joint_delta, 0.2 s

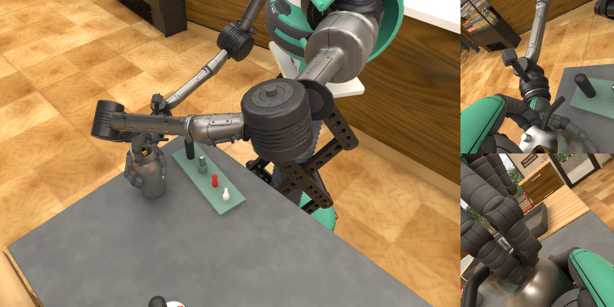R joints 26 -2 -42 57 104 -32 -15, 460 202 92, -28 92 -26, 95 30 1, 49, tips 16 13 123, 21 76 125, 4 78 125, -12 83 121, -27 87 109. L joints 87 52 -104 86 126 -61 -81, 467 181 169, 2 1 -100, 16 99 1, 53, tips 16 -13 124, 24 -81 125, 7 -80 125, -10 -43 56, -22 -42 51. Torso joints 360. Base. Camera 355 781 794, -12 -66 -74, -98 18 1

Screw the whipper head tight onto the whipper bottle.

R501497501490502496495485t502541490i499478496m500485495r500492499l500499500 L483392520364508299254485t499485498i499508499m500508498r500500500l500500500 T502 B500500500
